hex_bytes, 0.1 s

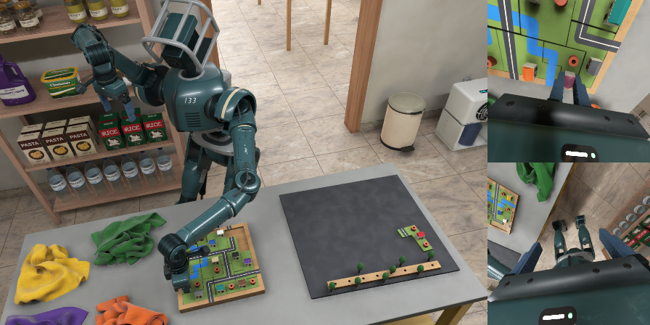R -465 685 996, 0 100 0, -83 0 56, 110. L -260 1047 563, 0 100 0, 21 0 -98, 17. Base. Camera 1090, -5 69 72, 100 8 0

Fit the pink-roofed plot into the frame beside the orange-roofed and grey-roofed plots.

800800800800800800000800800800800800800C0F800800800
